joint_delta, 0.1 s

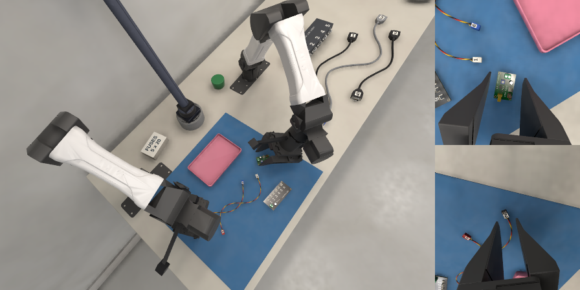R joints 11 -9 132 57 91 -105, 294 -301 37, 0 -2 -100, -90 -43 1, 25. L joints 31 30 95 59 63 79, 311 13 35, -28 -35 -89, -75 66 -2, 47. Camera 453 -220 701, -38 25 -89, 76 63 -15

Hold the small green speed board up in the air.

R495512510483498484501 L497512506489500496501
